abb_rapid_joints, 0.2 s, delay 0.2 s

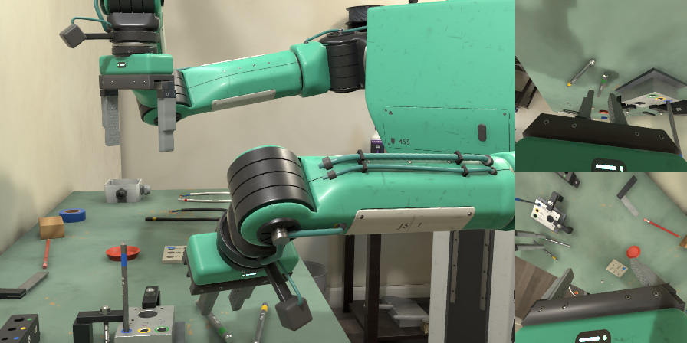R joints 75 38 -55 90 77 -115 46, 641 -258 216, 0 0 -100, 0 -100 0, 110. L joints 66 5 -59 47 95 -88 96, 695 -47 41, -32 -59 -74, 88 -47 0, 28. Torso joints 584. Camera 1164 387 299, -77 -62 -16, -63 78 0
T_ROB_R: MoveAbsJ [75.2,38.0,-54.7,90.3,77.1,-115.4,45.7], vmax, fine, tool0;
T_ROB_R: g_MoveTo 110.0;
T_ROB_L: MoveAbsJ [66.3,5.3,-58.7,46.8,95.3,-88.1,95.8], vmax, fine, tool0;
T_ROB_L: g_MoveTo 27.7;
Set_torso [583.9];

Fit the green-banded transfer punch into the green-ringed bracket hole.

T_ROB_R: MoveAbsJ [75.0,38.1,-54.8,90.4,77.0,-115.3,45.7], vmax, fine, tool0;
T_ROB_L: MoveAbsJ [64.9,4.9,-60.0,45.2,95.5,-85.7,93.6], vmax, fine, tool0;
Set_torso [585.6];
